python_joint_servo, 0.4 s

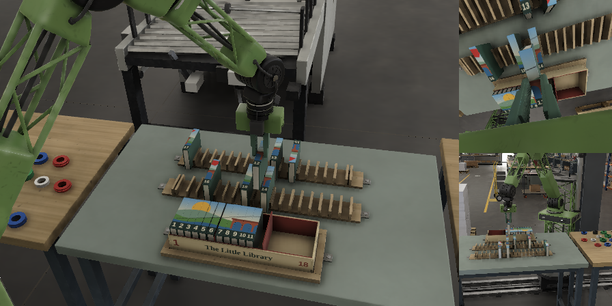R joints 3 36 102 -2 44 -37, 835 -40 185, -3 -2 -100, 58 -81 0, 18. Torso joints 640. Base. Camera 199 -758 933, 48 64 -61, 77 -63 -6
arm.servo_j([0.045, 0.620, 1.783, -0.033, 0.764, -0.643])
arm.gripper.move(0.018)
torso.move(0.640)
base.move(0.000, 0.000, 0.000)

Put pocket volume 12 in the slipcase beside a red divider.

arm.servo_j([0.151, 0.566, 1.906, -0.064, 0.713, -0.723])
arm.gripper.move(0.009)
